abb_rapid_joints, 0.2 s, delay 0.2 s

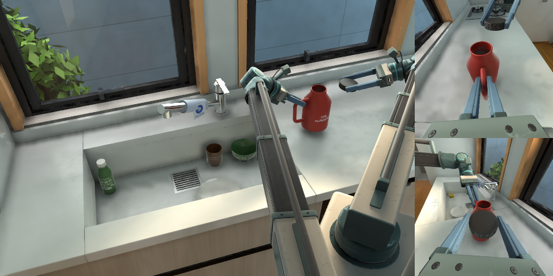R joints 92 151 148 69 -112 82, 237 -791 1057, 88 34 -33, 36 -93 0, 62. L joints -58 231 216 53 -76 101, 373 -699 996, -52 -62 -59, -76 64 0, 14. Torso joints 649. Camera 72 426 1756, 42 -66 -63, -87 -49 -6
T_ROB_R: MoveAbsJ [91.9,151.2,147.6,69.1,-111.5,82.1], vmax, fine, tool0;
T_ROB_R: g_MoveTo 62.2;
T_ROB_L: MoveAbsJ [-58.1,231.2,216.0,52.7,-75.6,100.9], vmax, fine, tool0;
T_ROB_L: g_MoveTo 13.6;
Set_torso [648.8];

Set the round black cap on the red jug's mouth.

T_ROB_R: g_MoveTo 52.6;
T_ROB_L: MoveAbsJ [-58.0,231.1,216.0,53.4,-75.6,100.6], vmax, fine, tool0;
T_ROB_L: g_MoveTo 0.1;
Set_torso [623.7];
